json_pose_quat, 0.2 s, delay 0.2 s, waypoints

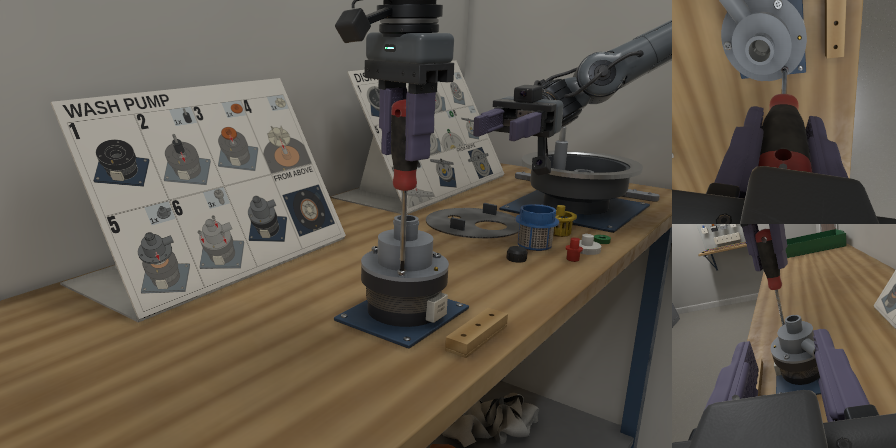R 416 -185 217, 0 100 -6, 100 0 0, 46. L 400 79 231, -1 0 -100, -96 29 1, 33. Base. Camera -4 689 374, 61 -73 -31, -77 -64 0
{"right": {"position": [0.416, -0.185, 0.217], "rotation": [0.485, -0.515, -0.512, -0.486], "gripper": 0.046}, "left": {"position": [0.400, 0.079, 0.231], "rotation": [0.002, 0.598, -0.802, -0.004], "gripper": 0.033}, "base": [0.000, 0.000, 0.000]}

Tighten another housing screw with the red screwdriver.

{"right": {"position": [0.415, -0.186, 0.217], "rotation": [0.484, -0.513, -0.515, -0.487]}, "left": {"position": [0.400, 0.079, 0.228], "rotation": [0.002, 0.175, -0.984, -0.002], "gripper": 0.000}}
